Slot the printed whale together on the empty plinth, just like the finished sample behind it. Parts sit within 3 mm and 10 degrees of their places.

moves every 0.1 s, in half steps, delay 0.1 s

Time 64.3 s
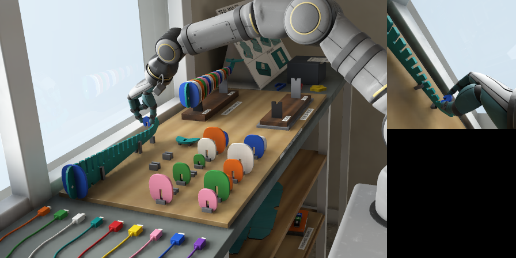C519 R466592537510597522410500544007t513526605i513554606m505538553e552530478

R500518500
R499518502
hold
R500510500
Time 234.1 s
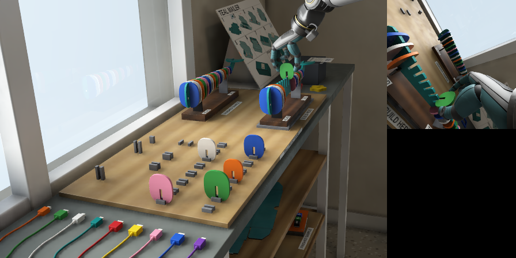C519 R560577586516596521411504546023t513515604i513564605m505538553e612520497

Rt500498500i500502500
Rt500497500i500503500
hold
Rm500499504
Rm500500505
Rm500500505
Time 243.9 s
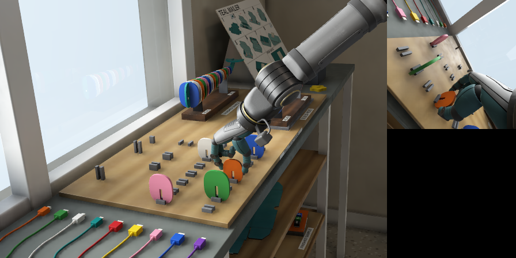C519 R513600480512597523410500544022t513515604i513563605m505537560e600513462

hold
Rm500500497
hold
hold
R502478504m500500498
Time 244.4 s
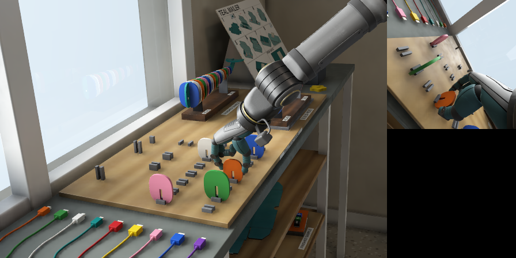C519 R513600480512597523410500544022t513515604i513563605m505537556e600513462

R504458511
R517444538
R533440570m500501498
R545442599
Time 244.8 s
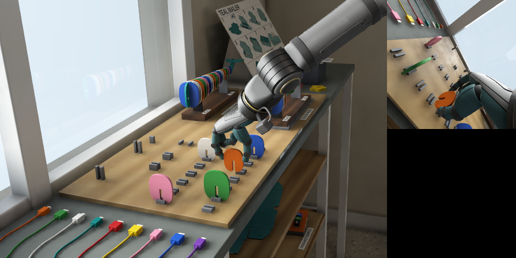C519 R515594483512597523410500544022t513515604i513563605m505537554e602512462

R552442614
R554444618
R554446621502502501500
R556448622
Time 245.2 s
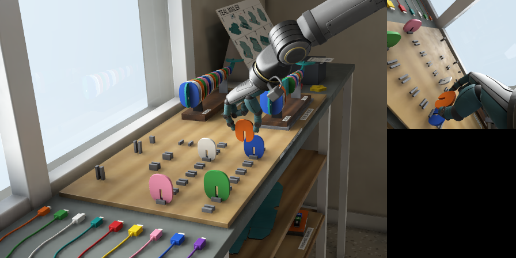C519 R522585501511597523410500544023t513515604i513563605m505538553e611508465

R557450623
R557452623
R557452623
R557452623
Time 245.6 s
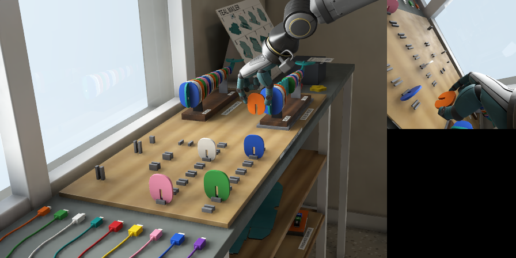C519 R531577520511597523410500545023t513515604i513563605m505538553e617507467

R556454625
R557462626
R557472626503498500500
R559482630
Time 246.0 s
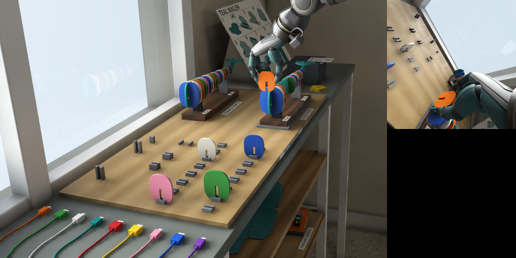C519 R540570541511597523410500545023t513515604i513563605m505538553e618507470

R559492630
R559496630
R559500630
R557502626
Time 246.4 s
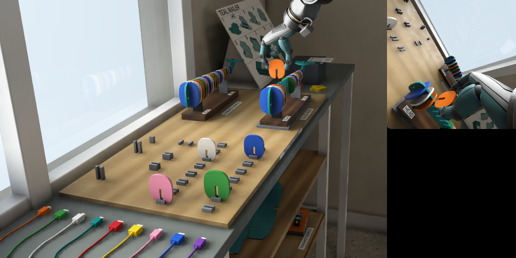C519 R550568562511596524410499544023t513515604i513563605m505538553e616509478

R555508617
R541520589
R526530555
R512528527502502501500
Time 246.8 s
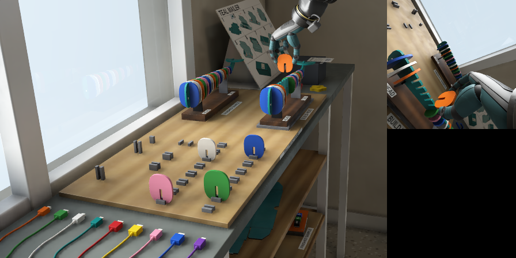C519 R558570579511596524410499544023t513515604i513563605m505538553e614515490

hold
hold
hold
hold
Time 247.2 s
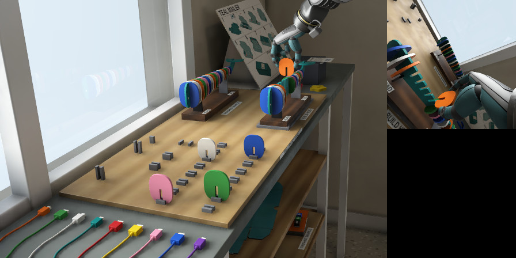C519 R559573581511596525410499545023t513515604i513563605m505538553e614516492

hold
R500500500
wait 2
Rt503519496
hold
R498500499
hold
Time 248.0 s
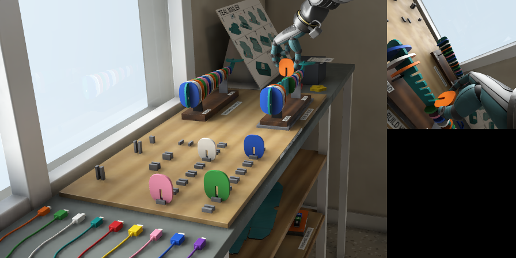C519 R559573581511596525410499545023t514515604i513563605m505538553e614516492

hold
hold
R498502499498496499500
R497506500
R497512500496494499500t501518496
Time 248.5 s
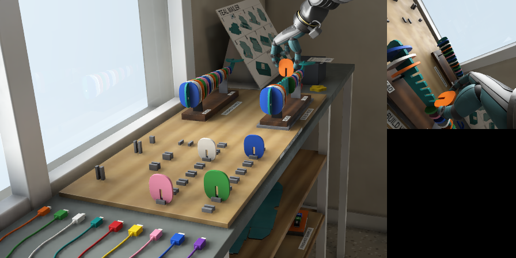C519 R558573581511596525410499544023t514515604i513563605m505538553e614516492

R499514502
R499516502
R500518500
R500514500
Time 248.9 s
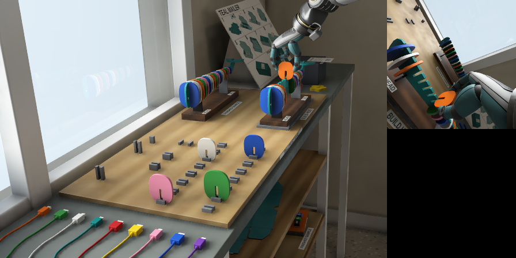C519 R558575581511597523409500542023t514515604i513563605m505538553e614517494

R500512500
hold
hold
hold
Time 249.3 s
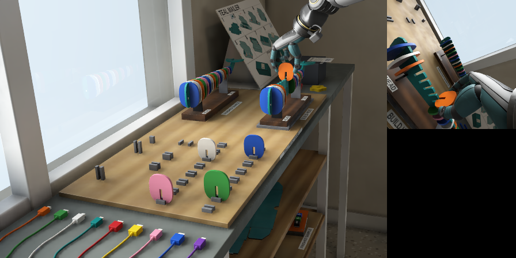C519 R558576581510597524409500542023t513515604i513563605m505538553e614517494

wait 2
R500504500
R500500500t500514497i501486497
Rt500505499i500495499
Rt500499500i500501500
Ri501501500
R499500502t501498500i501502500
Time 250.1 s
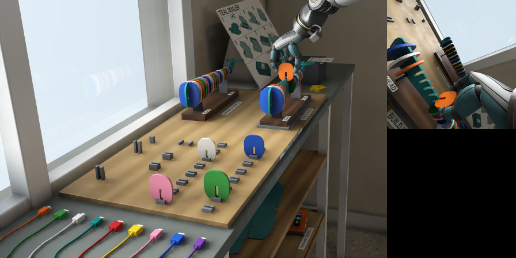C519 R558576581511597523409500542025t513514604i512565605m505538553e614517494

Rt500498500i500502500
Rt500496500i500503500
Rm500500501
Rt500498500m500499504
Rm500500505
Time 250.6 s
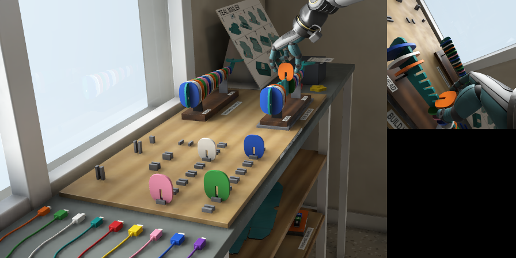C519 R558576581511597523409500542030t513510604i513568605m505538553e614517494

R500500500m500500505
Rm500500505
R500502497m500499504
Rm500499503
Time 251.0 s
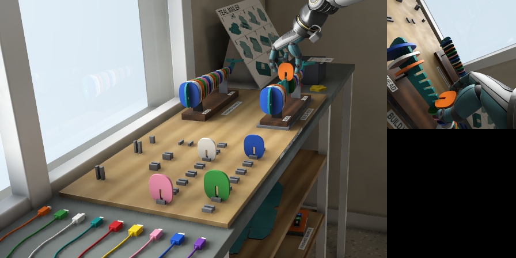C519 R558576581511597523409500542030t513510604i513568605m505537560e614517494

hold
R498506499m500500501
R500512500
R500520500
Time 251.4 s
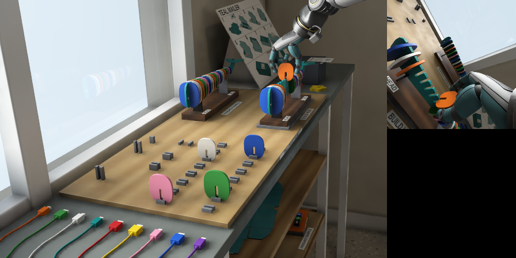C519 R558577581511597523409500542030t513510604i513568605m505536562e614517494

R500530500
R502536501
R500538503m500500503
R502540501
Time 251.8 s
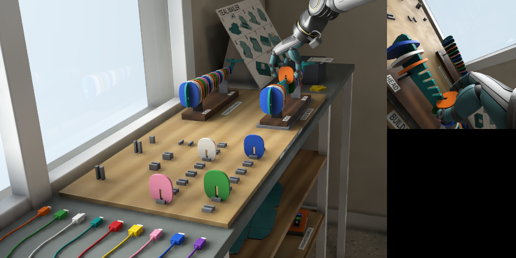C519 R558580581510597524409500542030t513510604i513568605m505536560e614517494

R502540501
R500532500m500501503
Rm500501504
R502514501
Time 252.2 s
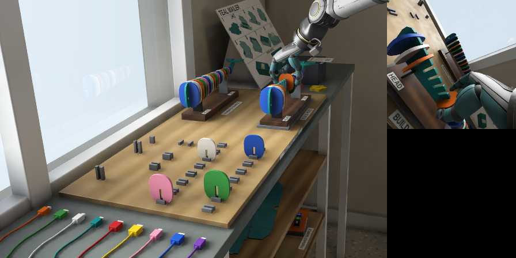C519 R558585581510597524409500542030t513510604i513568605m505536561e614518495

R502510501
hold
hold
R499518502m500500503
R499528502
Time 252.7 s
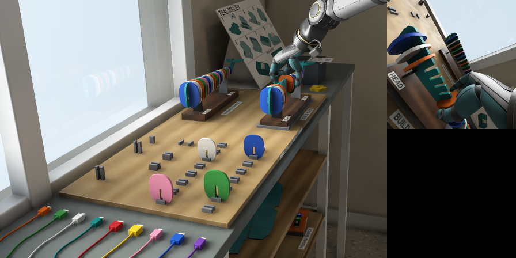C519 R558585581510597524409500542030t513510604i513568605m505537562e614518495

R499536502500498497500m499500504
R500534503
R502528501
R502524501498500499500
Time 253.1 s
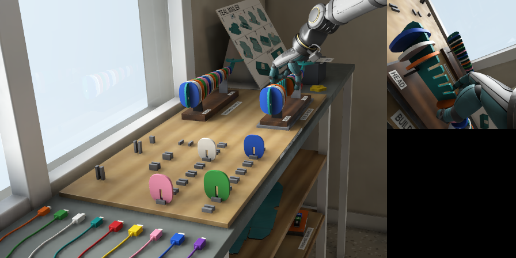C519 R558588581511596524409500541030t513510604i513568605m505536561e613519496

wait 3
Rm500501507
hold
hold
R502500501m501501508
R502476501
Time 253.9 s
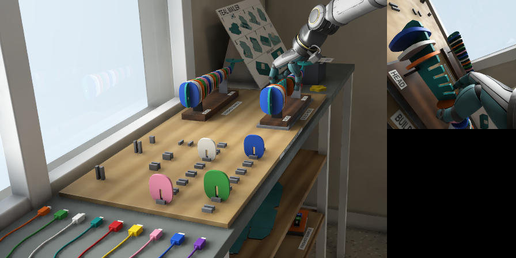C519 R558588581510596525409499541030t513510604i513568605m505536560e613519496

R498438499m501501508
R492408491t500498500i500503500m500501505
R467410460m500500497
R445438431i500502500
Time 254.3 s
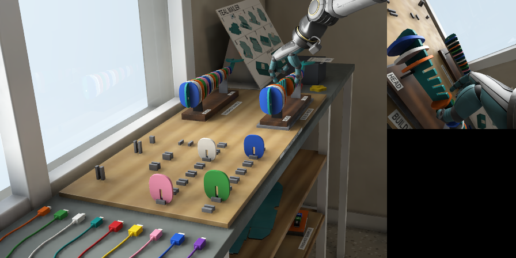C519 R558581581511597524409500541031t513509604i513569605m506537568e614517494

R423468406m500499495
R414486395500502500500m500500497
R411494392
R410500390
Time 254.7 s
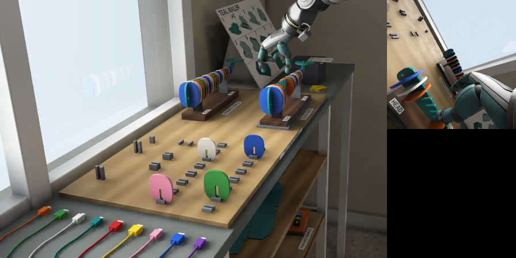C519 R548573568511596524409500542033t513508604i513571605m506536563e612513486

R412502391
R410506390
R411516392500502500500
R412526394
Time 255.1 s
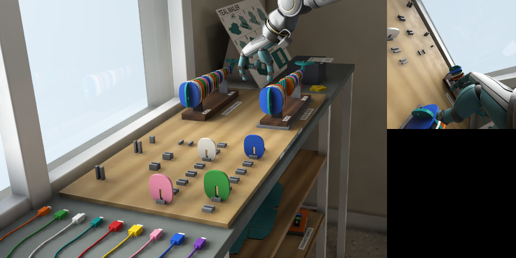C519 R533573550511596524409500542033t513508604i513571605m506537562e609512478

R414536395
R416542396499502502500
R416544396
R416544396
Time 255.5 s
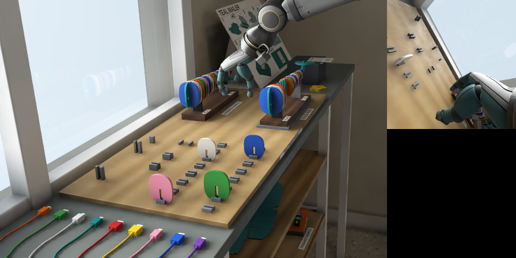C519 R519578533512596524410500543033t513508604i513571605m506537562e603513473

R419544398
R424544405
R443542429500502500500
R462540454
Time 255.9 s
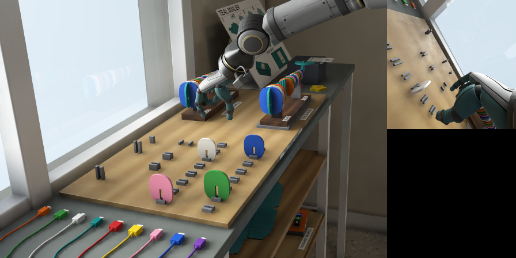C519 R506585516511597523410500544033t513508604i513571605m506537562e595516468

R481530478
R492516491
hold
R500502500
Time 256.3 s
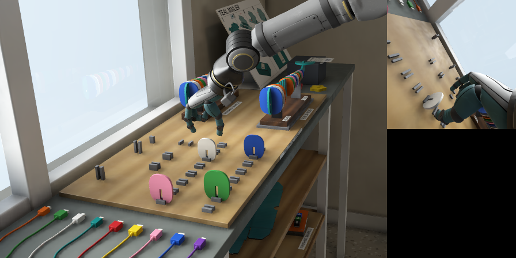C519 R501591510512597523410500545033t513508604i513571605m506537562e591519466

hold
hold
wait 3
R501516498500498500500
R500534497
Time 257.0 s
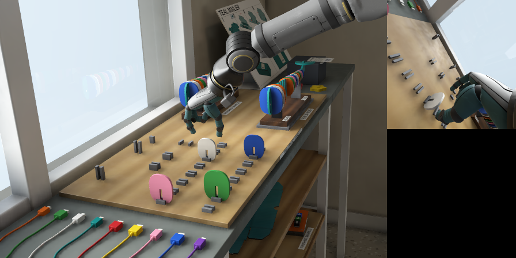C519 R501591510512597523410500544033t513508604i513571605m506537562e591519466

R500546497
R500548497500498500500
R500534500
hold
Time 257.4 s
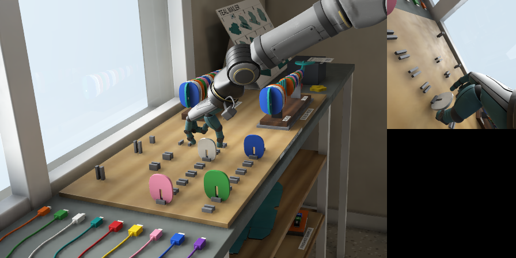C519 R501598509511597523410500543033t513508604i513571605m506537562e589521465

hold
Rt500503500i500497500
Rt500505500i500494500
Rt500505500
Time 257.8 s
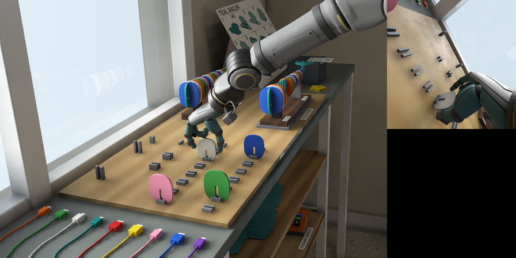C519 R501600509511597524410500543031t513509604i513569605m506537562e588521465

Rt500504500i500495500
Rt499500500i500498500
Rt500506500i500494500m500500499
Rt501513498i501488498m500500497
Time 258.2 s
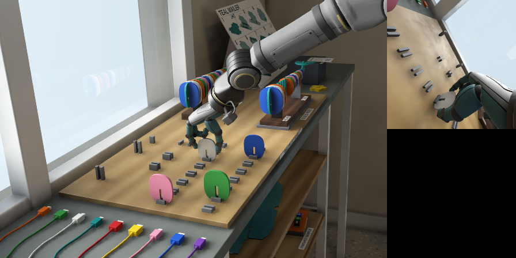C519 R501600509511597524410500543027t512511605i513565605m506537562e588521465

Rt502519497i502483497
Rm500500497
Rt501519496i502481496m500500497
hold
Rm500500497
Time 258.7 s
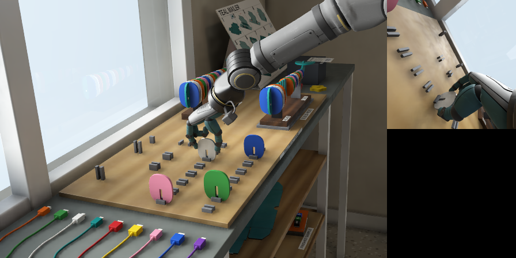C519 R501600509511597524410500543024t513514605i513564605m506537558e588521465

hold
hold
R502478504m500500498
R508458509
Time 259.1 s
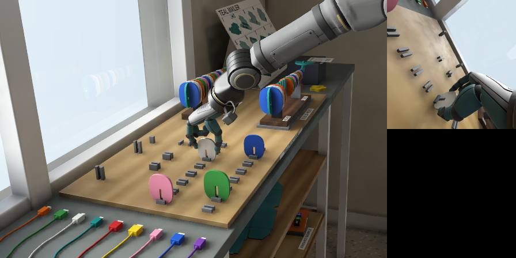C519 R501599509511597524410500543024t513514604i512564605m506537555e588521465

R526440532
R547434558m500501498
R565432579
R577430591
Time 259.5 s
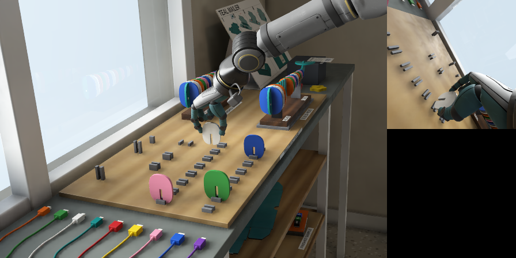C519 R505591514511597524410500543024t513514604i512564605m506538553e592518467

R580430596
R581432599
R581432599
R581432599
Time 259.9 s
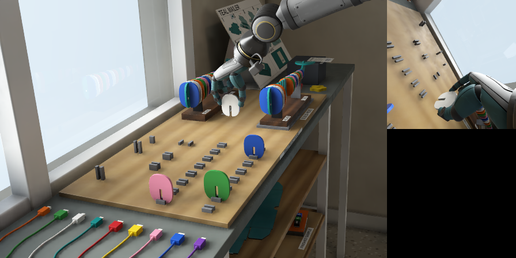C519 R518579530511597523410500543025t513514604i512564605m506538552e602513472

R582436600
R584444601
R588462606
R589478608
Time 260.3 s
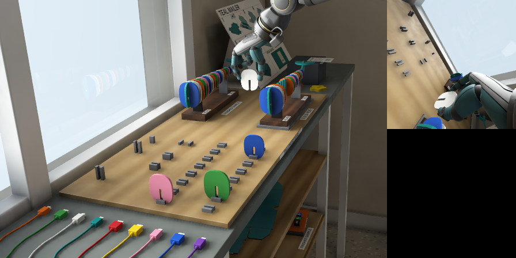C519 R531570546511597523410500543025t513514604i512564605m506538552e609511476

R591492612
R591496612
R591500609502502501500
R584504601
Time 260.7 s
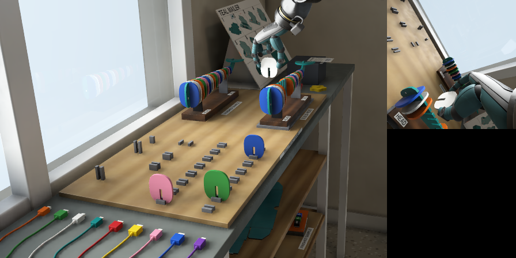C519 R546568564511597523410500543025t513514604i512564605m506538552e612512482

R563518575
R541528549
R519526524
R507516510
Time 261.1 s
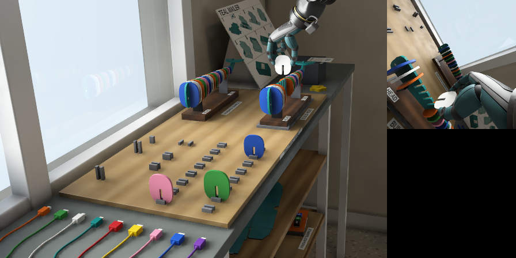C519 R556571576511597524410499544025t513514604i512564605m506538552e614514488

R502506504
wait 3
R500500500
hold
hold
R497504500500498497500
R494508501496496495500
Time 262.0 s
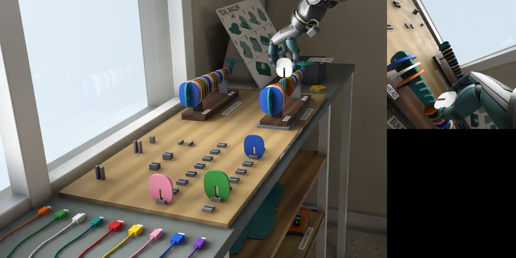C519 R556572577511596524410499544025t513514604i512564605m506538552e614515489

R494512501
R496516502
R497518500
R497518500498500499500
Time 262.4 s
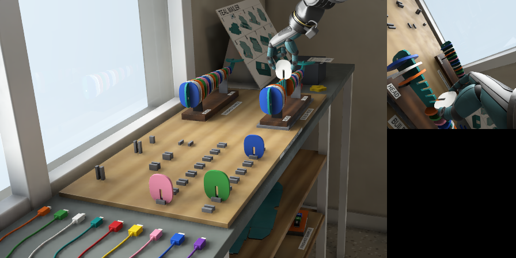C519 R556574577513597523409502542025t513514604i512564605m506538552e613515491

R500514500
R500512500
hold
hold
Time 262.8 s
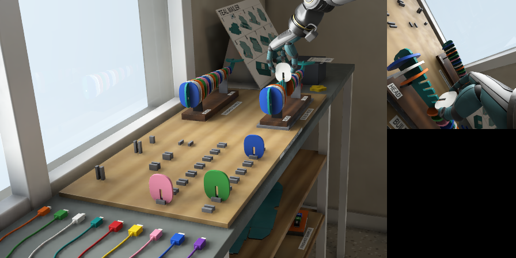C519 R555576577513597522409502542025t512514604i512564605m506538552e613516491

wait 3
R499502502
Rt500514498i502486498
Rt500505500i501495500
Rt500499500i500501500
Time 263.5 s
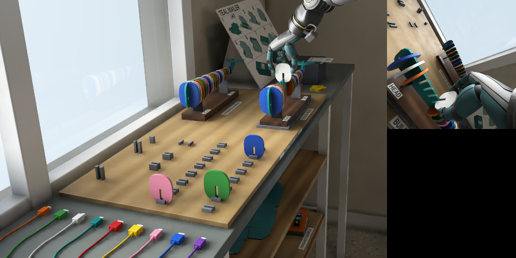C519 R555576577513597522409503542025t512514604i512565605m506538552e612516491

R500502500t501499500i500501500
Rt501498500i500502500
Rt501498500i500502500
Rt500496500i500504500
hold
